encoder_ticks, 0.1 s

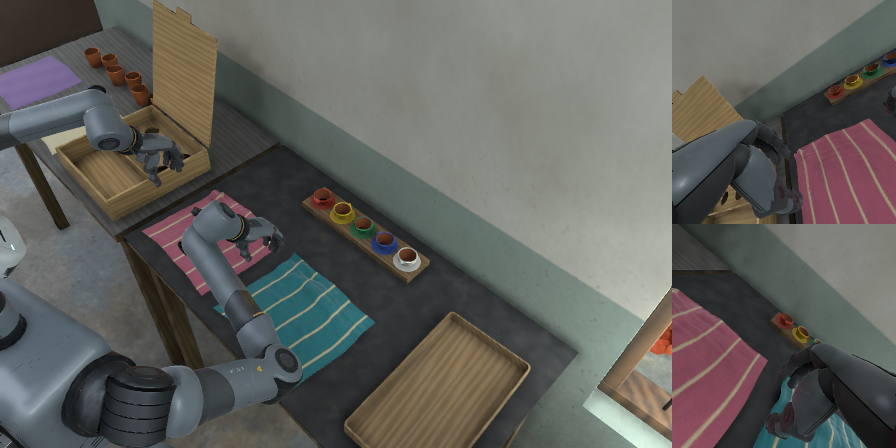R joints 44 25 -51 103 15 -98 75, 590 -37 884, -1 -1 -100, 97 -26 0, 46, tips 17 16 124, 26 78 125, 6 78 125, -15 79 121. L joints 75 83 -59 105 -103 69 -136, 574 209 1040, 0 0 -100, -100 0 0, 47, tips 17 -15 124, 26 -78 125, 6 -79 125, -15 -79 121. Torso joints 602. Base. Camera -88 -661 1945, 59 35 -73, 51 -86 0
2552,2335,1473,3216,2224,929,2899,46,17,16,124,26,78,125,6,78,125,-15,79,121,2897,2991,1371,3244,876,2829,497,47,17,-15,124,26,-78,125,6,-79,125,-15,-79,121,602,0,0,2048

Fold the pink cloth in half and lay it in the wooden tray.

2555,2333,1473,3206,2226,934,2897,46,17,15,124,27,79,125,6,78,125,-16,79,121,2896,2984,1369,3235,875,2829,493,47,17,-15,124,26,-78,125,6,-78,125,-16,-79,121,602,-17,0,2042
